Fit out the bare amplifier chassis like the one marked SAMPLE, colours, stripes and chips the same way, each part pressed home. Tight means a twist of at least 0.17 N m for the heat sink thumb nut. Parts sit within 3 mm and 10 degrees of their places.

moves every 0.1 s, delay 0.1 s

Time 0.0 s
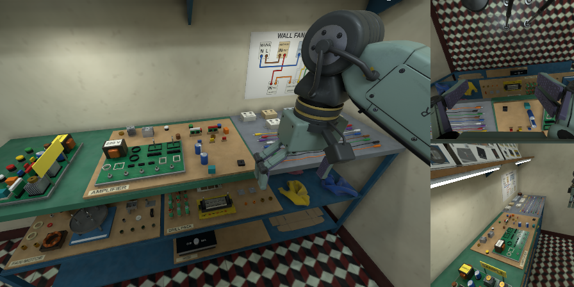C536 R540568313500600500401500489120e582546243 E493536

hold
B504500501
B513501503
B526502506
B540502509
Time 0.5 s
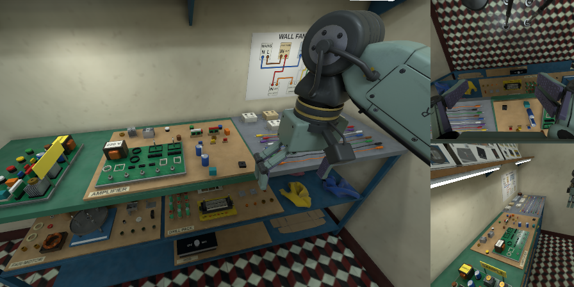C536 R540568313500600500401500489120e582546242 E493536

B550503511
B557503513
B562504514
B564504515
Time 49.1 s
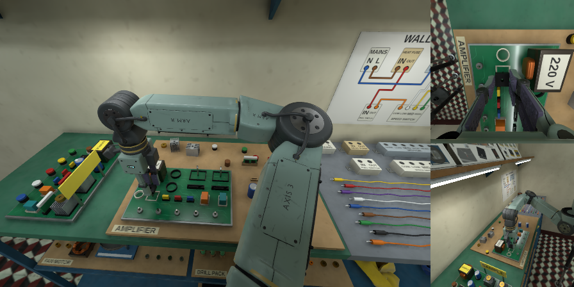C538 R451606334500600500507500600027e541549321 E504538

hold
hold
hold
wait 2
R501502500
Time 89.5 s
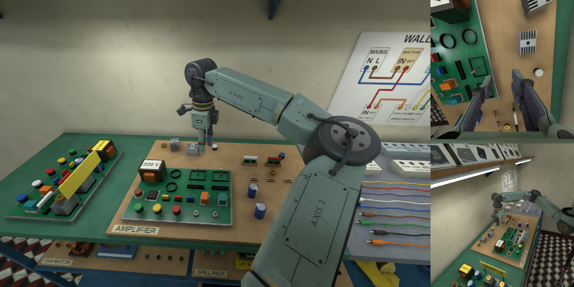C538 R493597375499600498525502597038e555552313 E504538

R516531547502505499500
R511533533
R505525518
R502515506501501499500
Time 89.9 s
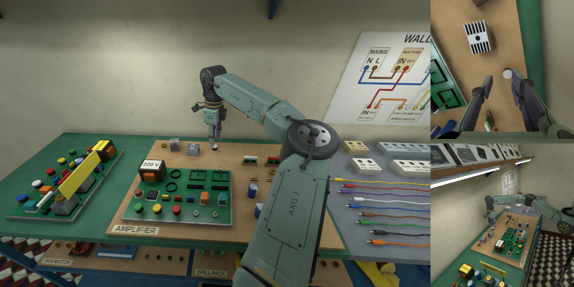C538 R500608396499600499532501595038e548559320 E504538

R500506502
R500502501501500500500
hold
hold
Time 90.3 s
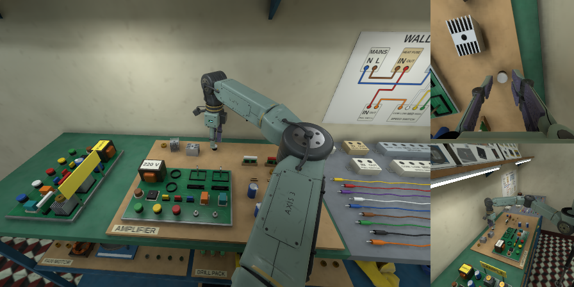C538 R500612398500600500532500595038e547560321 E504538

hold
R500504500
R500509500
R500511500
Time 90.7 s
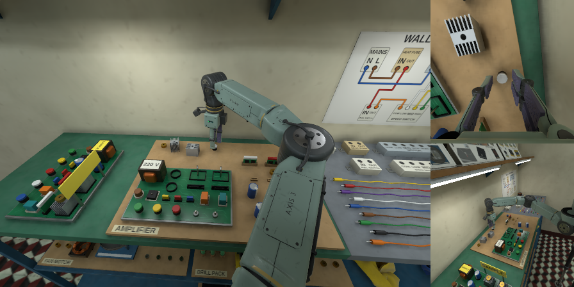C538 R500613398500600500532500595038e548561321 E504538

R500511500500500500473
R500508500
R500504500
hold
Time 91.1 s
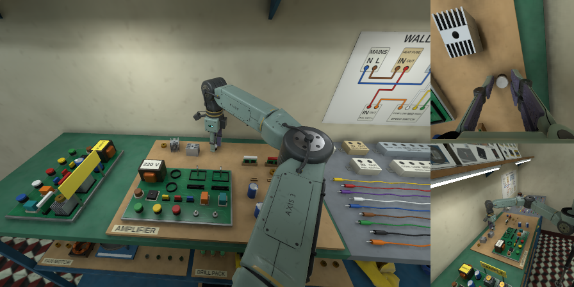C538 R500617398500600500532500595031e548563321 E504538

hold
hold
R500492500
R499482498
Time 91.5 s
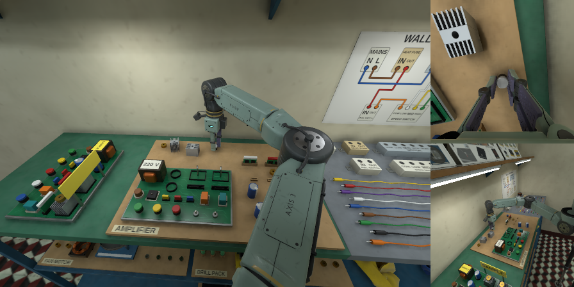C538 R500617398500600500532500595021e548563321 E504538

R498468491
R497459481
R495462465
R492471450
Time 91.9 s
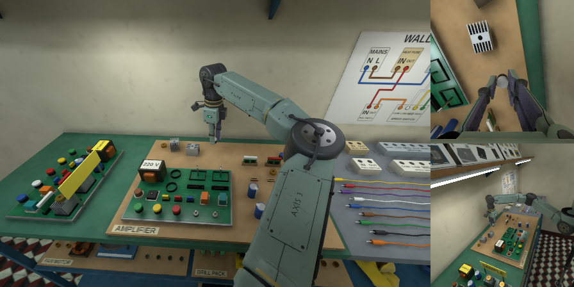C538 R499602392500600501532499595022e549556319 E504538

R490485442
R489496438
R489501436
R490500435
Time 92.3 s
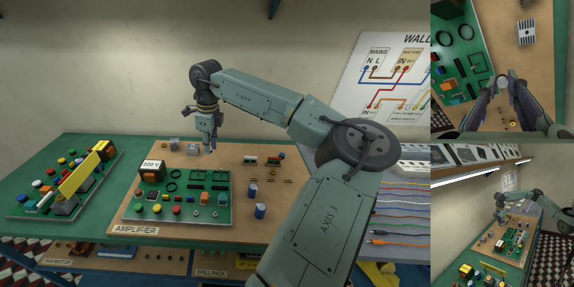C538 R495597366500600502532498595021e560550308 E504538

R489500435
R489501436
R489503435
R490505439
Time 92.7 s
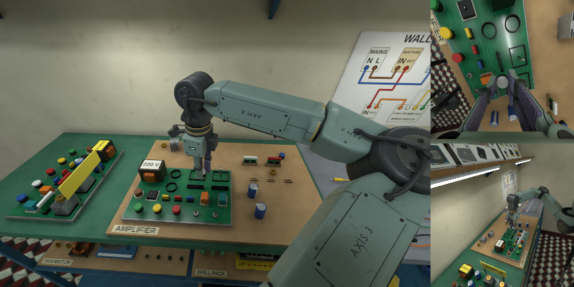C538 R490597338500600502532498595021e569547297 E504538

R491514450
R494523465
R496523480
R498517492
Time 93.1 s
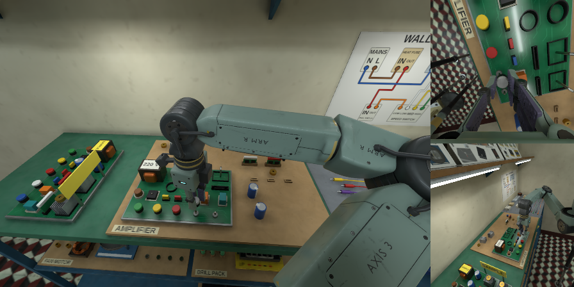C538 R487604319501600501532499595021e572546291 E504538

R500508498
hold
R500500500
hold
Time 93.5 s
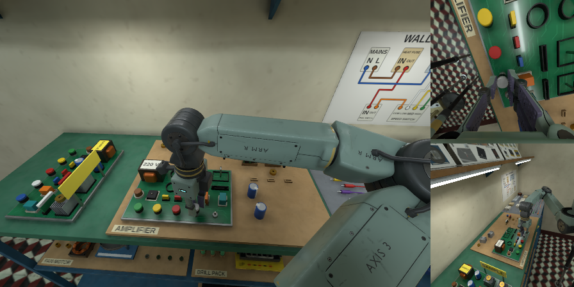C538 R487607318500600500532500595021e573548291 E504538

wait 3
R500502501
R500504501
R500505500
R500505500
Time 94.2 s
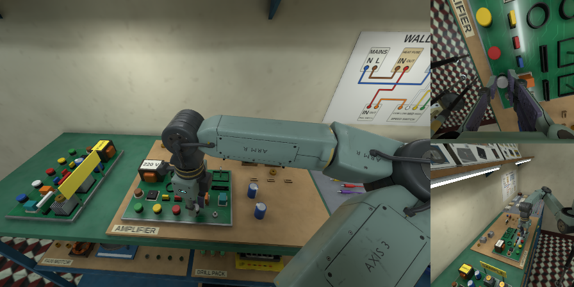C538 R487608318500600500532500595021e573549291 E504538

R500507500
R500507500
R500507500
R500507500
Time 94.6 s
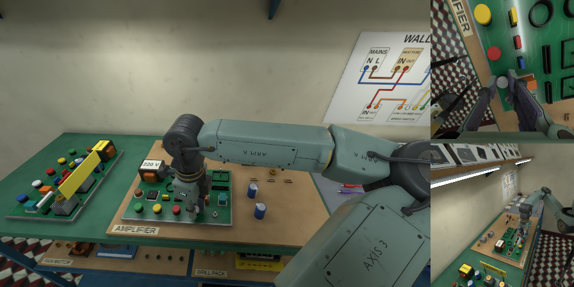C538 R487610318500600500532500595021e573549292 E504538

R500509500
R500510500
hold
R500511500
R500510500
R500505500
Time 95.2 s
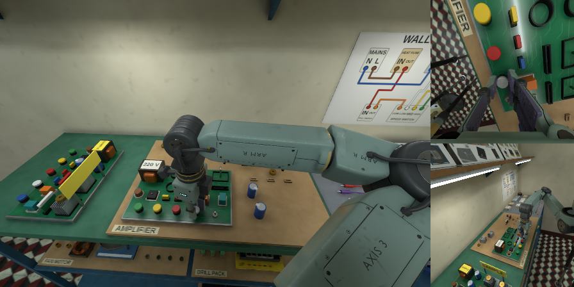C538 R487611319500600500532500595021e573550292 E504538

R500500500
R499499500
hold
R499498500
hold
R500498500500500500510
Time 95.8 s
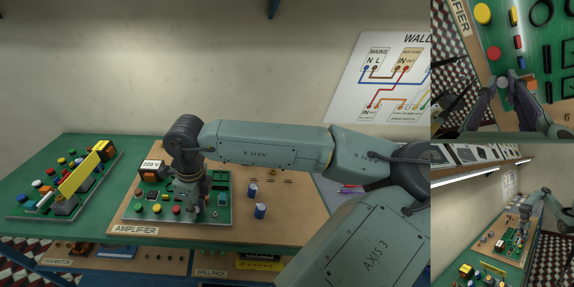C538 R487610318500600500532500595021e573549292 E504538

hold
hold
hold
R500499500
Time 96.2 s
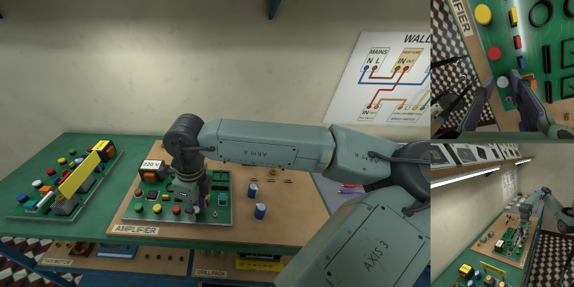C538 R487610318500600500532500595031e573549292 E504538

R500492500
R500484501500500500507
R504482504
R511485508
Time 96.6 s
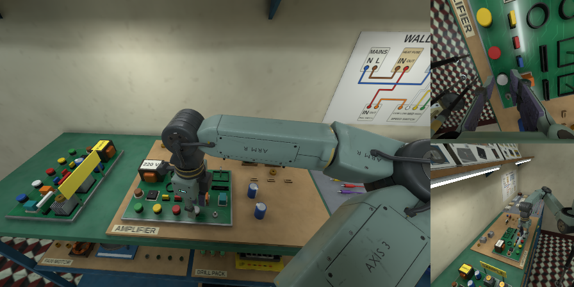C538 R487606318500600500532500595032e573548291 E504538

R523492518
R535497528
R545500536
R550501540
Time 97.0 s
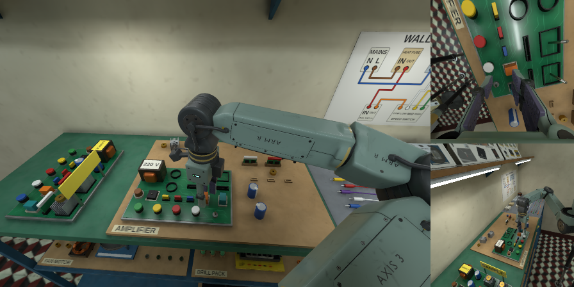C538 R496602326500600500532500595038e577550286 E504538

R553501542
R553500542
R554500543
R553501543
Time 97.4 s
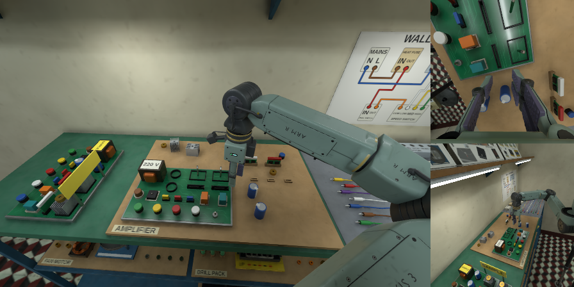C538 R518602343499600499532501595038e582557281 E504538

R553501543e497492502
R552500542e495489505
R552499542
R552501543
